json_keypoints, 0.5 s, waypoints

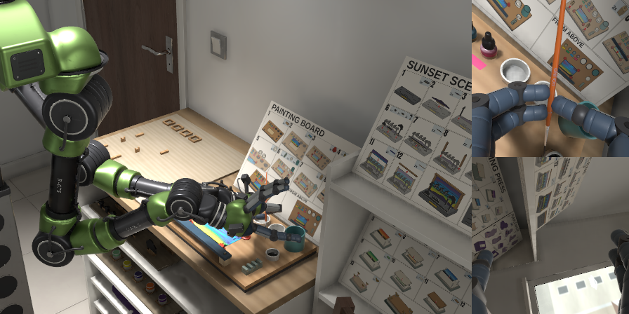R 397 -550 1129, 68 -69 24, -17 17 97, 126, tips 0 -75 146, 12 74 147, -12 74 147. L 553 -318 929, 77 15 -62, 45 -82 36, 1, tips 0 10 129, 12 -9 130, -12 -9 130. Base. Camera -434 -1355 1952, 55 66 -51, 77 -64 1
{"right": {"points": [316.1, -466.7, 1100.4, 409.8, -562.7, 1058.6, 384.9, -537.5, 1200.4], "thumb": [0.0, -74.9, 145.6], "index": [11.5, 73.7, 146.7], "middle": [-11.5, 73.7, 146.7]}, "left": {"points": [460.1, -336.1, 1003.3, 557.6, -326.4, 933.2, 548.1, -309.0, 925.6], "thumb": [0.0, 9.5, 128.6], "index": [11.5, -8.7, 130.1], "middle": [-11.5, -8.8, 130.1]}, "base": [0.0, 0.0, 0.000]}

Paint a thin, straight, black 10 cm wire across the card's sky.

{"right": {"points": [316.1, -466.5, 1100.4, 409.8, -562.6, 1058.8, 384.9, -537.2, 1200.5], "thumb": [0.0, -74.8, 145.6], "index": [11.5, 73.6, 146.8], "middle": [-11.5, 73.6, 146.8]}, "left": {"points": [455.8, -293.2, 1022.6, 510.5, -238.6, 930.2, 492.7, -230.0, 927.0], "thumb": [0.0, 5.3, 126.2], "index": [11.5, -5.7, 128.6], "middle": [-11.5, -5.8, 128.5]}, "base": [0.0, -0.1, 0.000]}
